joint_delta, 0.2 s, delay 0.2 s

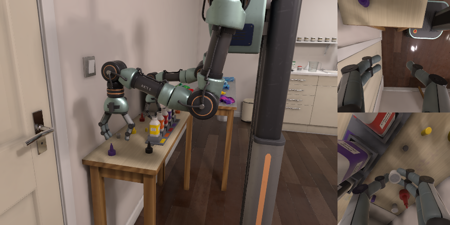R joints 16 19 66 18 -83 -49, 492 -391 58, 0 0 -100, 75 66 0, 11, tips 0 -15 145, 12 15 146, -12 12 146. L joints 4 -3 107 -3 -111 -1, 430 226 173, 0 0 -100, -100 1 0, 56, tips 0 37 145, 12 -36 147, -12 -36 147. Torso joints 893. Base. Camera 49 991 513, 23 -93 -28, -97 -25 2

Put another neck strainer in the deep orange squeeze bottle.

R456462710464344500489t500510496i500493498m500493497 L500500500500500500501t500501500i500500500m500500500 B500500500
